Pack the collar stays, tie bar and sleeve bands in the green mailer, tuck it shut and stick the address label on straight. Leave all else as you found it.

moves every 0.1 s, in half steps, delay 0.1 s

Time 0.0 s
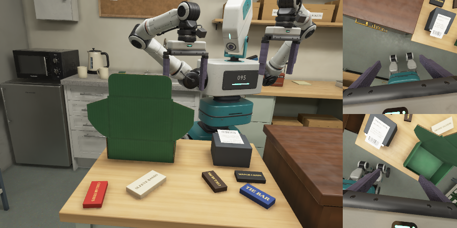C519 R514549464500600500406500466128e467504519 L605534487500600500406500467128e652488542

hold
R500496500 L500496500
R500484500e500484500 L500484500e500484500
R500468500e500466500 L500468500e500466500
R500456500e500456500 L500456500e500458500
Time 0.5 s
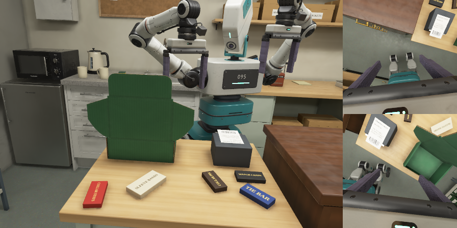C519 R514546464500600500406500466128e467502519 L605532487500600500406500467128e652487541

R500448500e503454501 L500448500e496458500
R500452500e503456501 L500452500e497458499
R500458500e500458500 L500458500e500458500
R500460500e500460500 L500460500e500458500
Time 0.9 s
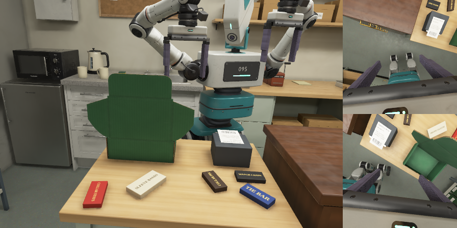C519 R514536464500600500406500466128e468492519 L605521487500600500406500467128e651478541

R500460500e500460500 L500460500e500460500
R500462500e500462500 L500462500e500460500
R500462500e500462500 L500462500e502460499
R500470500e497464499 L500470500e504460500
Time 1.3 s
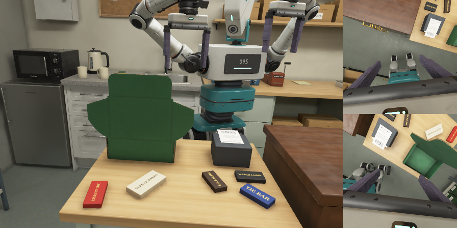C519 R514527464500600500406500466128e468483519 L605512487500600500406500467128e651468542

R500484500e495476498 L500484500e506472499
hold
hold
hold
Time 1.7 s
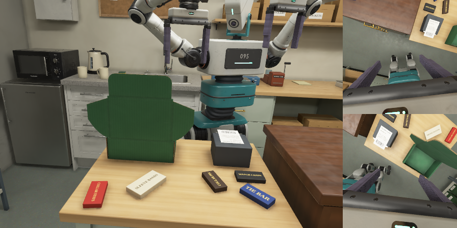C519 R514524464500600500406500466128e467478519 L605509487500600500406500467128e652463541

hold
hold
B499500498
B498500491
B496500482
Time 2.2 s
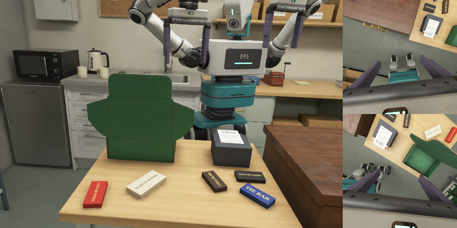C519 R513524465500600500406500467128e467478519 L605509487500600500406500467128e652463541

B494500474
B492500466
R498498501 B490500457
L498500501 B488501450
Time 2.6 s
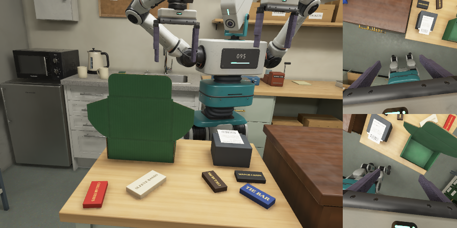C519 R502524474500600500403500475128e462478530 L596509487500600500403500476128e648463538

B486501444
R499500503 B485501438
B484501432
B483501427
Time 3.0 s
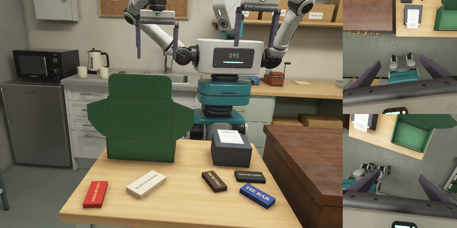C519 R484524495500600500400500493128e454478556 L578509491500600500400500493128e639463532

B482501424
L498498501 B481501422
B481502421
B481502420
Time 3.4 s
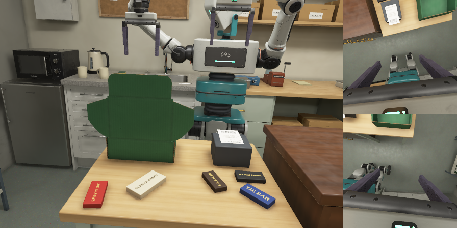C519 R465524527500600500401500517128e451478592 L556509501500600500401500517128e625463526

L502500499 B481502420
B481501421
B482501423
B483501426
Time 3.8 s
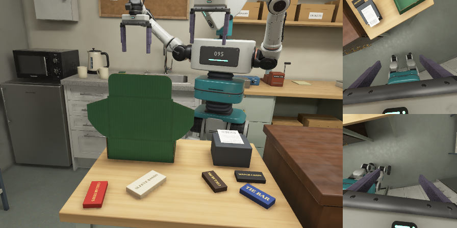C519 R455524563500600500409500541128e458479631 L537509516500600500409500541128e610463524

B484501430
B485501435
B486501441
B487501447
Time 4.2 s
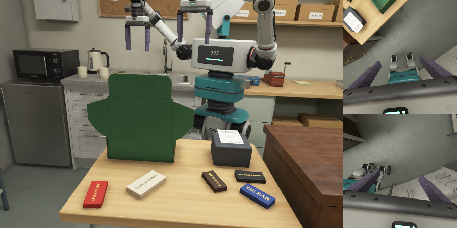C519 R454524596500600500419500559128e471479662 L523509533500600500419500559128e596463524

B489500454
B491500462
R499500498 L501500497 B493500470
B495500479
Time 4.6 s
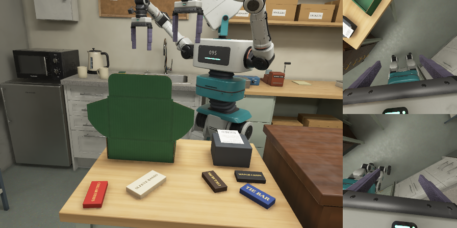C519 R456524617500600500428500569128e483478681 L517509545500600500428500569128e587463527

R501500497 B497500487
R500500496 B500500495
B507500499
R499500498 B517500500
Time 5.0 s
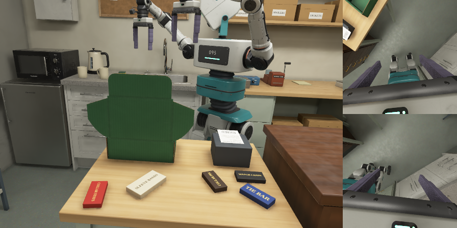C519 R457524621500600500430500572128e488478686 L516509547500600500430500572128e585463528

B529500500
B539500500
B548500499
B555500499
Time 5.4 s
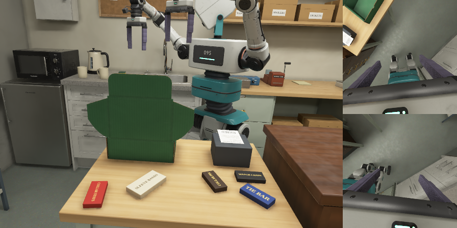C519 R447524611500600500430500572128e479478678 L506509538500600500430500572128e577463519

B561500499
L499502498 B564500499
B565500498
B563500498
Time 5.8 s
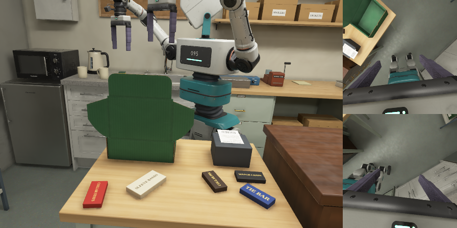C519 R428524592500600500430500572128e461478660 L486509519500600500431500572128e558463501

B560500499
B554500499
B547500499
B539500499
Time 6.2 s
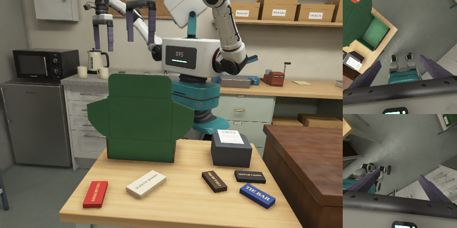C519 R409524575500600500431500572128e442478642 L467509501500600500431500572128e538463482

B529500500
B518500500
hold
hold
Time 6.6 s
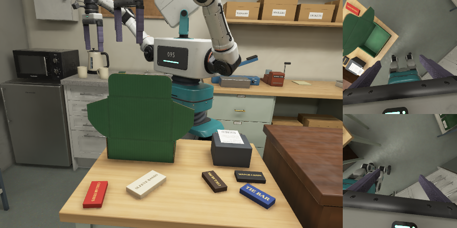C519 R401524567500600500431500572128e432478632 L458509493500600500431500572128e528463473

hold
hold
hold
hold
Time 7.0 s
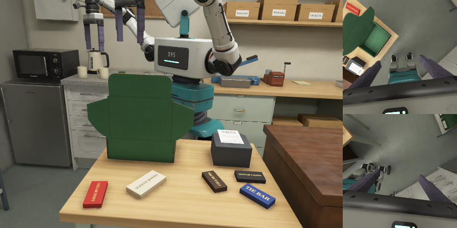C519 R401524568500600500431500572128e432478633 L459509494500600500431500572128e528463473

hold
hold
R496500502
R488502508496504502500
R477504516492508502500
